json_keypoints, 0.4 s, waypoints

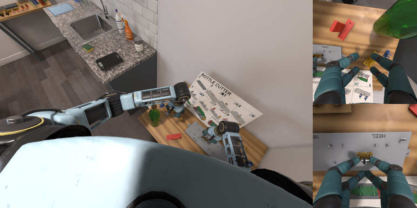R 313 -310 66, -1 0 -100, 59 81 0, 20, tips 19 -19 131, 19 17 131, -19 6 130, -19 -6 131. L 382 -40 199, 1 1 -100, 51 86 1, 26, tips 18 21 131, 19 -21 131, -19 -21 131, -19 20 131. Base. Camera 114 12 804, 44 10 -89, 22 -98 0
{"right": {"points": [313.6, -309.9, 185.6, 301.1, -326.0, 65.7, 324.5, -294.1, 65.5], "thumb": [18.6, -18.8, 130.6], "index": [18.6, 16.9, 130.8], "middle": [-18.6, 6.1, 130.4], "ring": [-18.6, -5.7, 130.5]}, "left": {"points": [381.5, -40.2, 319.0, 393.9, -19.9, 199.2, 370.9, -59.2, 198.8], "thumb": [18.3, 20.8, 131.4], "index": [18.6, -21.0, 131.3], "middle": [-18.6, -20.7, 131.0], "ring": [-18.6, 20.4, 131.0]}, "base": [0.0, 0.0, 0.000]}

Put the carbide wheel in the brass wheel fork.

{"right": {"points": [314.0, -309.9, 176.5, 306.0, -320.0, 56.6, 320.6, -300.1, 56.4], "thumb": [18.6, -13.1, 128.9], "index": [18.6, 7.2, 127.4], "middle": [-18.6, -2.6, 126.5], "ring": [-18.6, 3.0, 126.6]}, "left": {"points": [381.8, -40.2, 318.9, 394.1, -19.9, 199.1, 371.1, -59.2, 198.7], "thumb": [18.4, 20.7, 131.6], "index": [18.6, -21.3, 131.3], "middle": [-18.6, -21.6, 131.3], "ring": [-18.6, 20.8, 131.1]}, "base": [-0.1, 0.1, 0.000]}
